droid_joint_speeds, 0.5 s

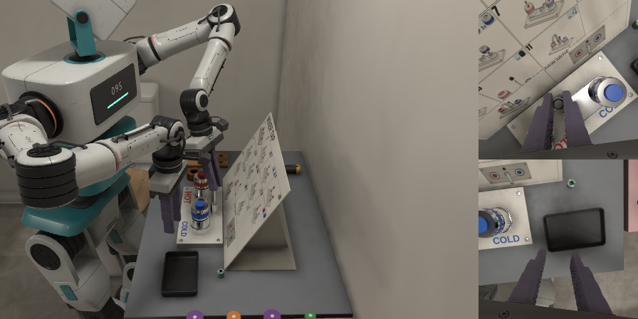R joints 104 41 -105 125 96 -79 78, 351 -139 149, 0 0 -100, 7 -100 0, 37. L joints 116 25 -122 127 -99 59 -89, 385 79 126, 25 -5 -97, -19 -98 0, 15. Torso joints 382. Base. Camera 723 -858 840, -23 81 -53, 96 29 3

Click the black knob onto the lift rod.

[0.00, 0.00, 0.00, -0.01, 0.00, 0.00, 0.00, 0.71, -0.03, 0.00, -0.02, -0.01, -0.04, -0.01, 0.01, 1.00, 0.000, 0.000, 0.000, 0.000]
